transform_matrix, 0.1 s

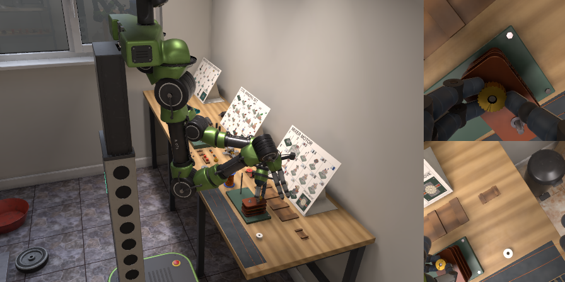R 475 -334 285, 41 -13 -91, -41 -91 -6, 126, tips 0 -72 146, 12 72 147, -12 72 147. L 476 -161 91, 0 0 -100, -66 -75 0, 16, tips 0 17 144, 12 -18 146, -12 -15 145. Base. Camera -198 -1322 1074, 31 83 -47, 94 -34 3
right matrix: 0.816 -0.413 0.405 0.475 -0.397 -0.909 -0.126 -0.334 0.420 -0.059 -0.905 0.285; gripper: 0.126; thumb: 0.000 -0.072 0.146; index: 0.012 0.072 0.147; middle: -0.012 0.072 0.147
left matrix: 0.750 -0.662 -0.002 0.476 -0.662 -0.750 -0.004 -0.161 0.001 0.004 -1.000 0.091; gripper: 0.016; thumb: 0.000 0.017 0.144; index: 0.012 -0.018 0.146; middle: -0.012 -0.015 0.145
base: 0.000 0.000 0.000

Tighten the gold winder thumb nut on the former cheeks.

right thumb: 0.000 -0.075 0.145; index: 0.012 0.073 0.147; middle: -0.012 0.073 0.147
left matrix: 0.747 -0.665 -0.001 0.476 -0.665 -0.747 -0.004 -0.161 0.002 0.004 -1.000 0.092; gripper: 0.015; thumb: 0.000 0.018 0.144; index: 0.012 -0.019 0.146; middle: -0.012 -0.016 0.145
